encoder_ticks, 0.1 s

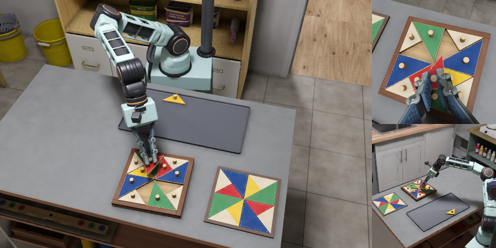R joints 55 53 90 83 124 -67 6, 660 -15 88, 43 19 -88, 41 -91 0, 11. Torso joints 137. Camera 1375 163 1074, -66 -6 -75, -8 100 -1
2673,2656,3077,2991,3454,1290,2116,11,137

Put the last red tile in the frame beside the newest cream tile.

2606,2720,3072,2860,3455,1238,1950,0,137
